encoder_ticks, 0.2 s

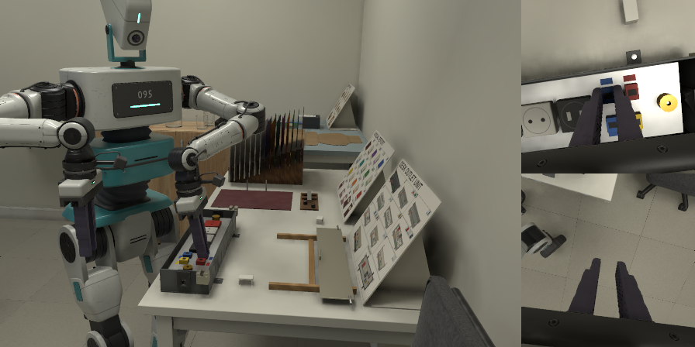R joints 79 73 -83 121 -95 88 5, 375 -326 148, 0 0 -100, 67 -74 0, 23. L joints 81 1 -103 86 73 -82 -56, 429 -36 55, 14 10 -98, 58 -81 0, 17. Torso joints 391. Base. Camera 1283 -777 579, -64 72 -26, 75 66 1
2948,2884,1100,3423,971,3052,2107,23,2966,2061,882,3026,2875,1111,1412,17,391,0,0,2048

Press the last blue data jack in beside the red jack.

2947,2885,1100,3424,970,3050,2107,23,2968,2061,884,3030,2877,1108,1414,32,392,0,0,2048
